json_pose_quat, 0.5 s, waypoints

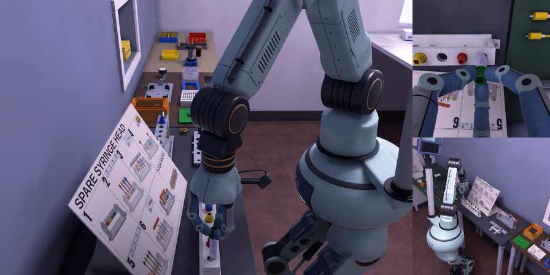R 352 319 958, 2 2 -100, 52 85 3, 11, tips 0 -14 147, 11 6 147, -11 7 147. Base. Camera 401 823 1452, -5 -87 -49, -100 5 1
{"arm": {"position": [0.352, 0.319, 0.958], "rotation": [0.005, 0.271, 0.962, 0.012], "gripper": 0.011, "thumb": [0.000, -0.014, 0.147], "index": [0.011, 0.006, 0.147], "middle": [-0.011, 0.007, 0.147]}, "base": [0.000, 0.000, 0.000]}

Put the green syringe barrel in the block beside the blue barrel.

{"arm": {"position": [0.357, 0.268, 1.009], "rotation": [0.044, 0.283, 0.956, 0.060], "gripper": 0.000, "thumb": [0.000, -0.005, 0.143], "index": [-0.001, 0.000, 0.140], "middle": [-0.001, 0.000, 0.140]}}
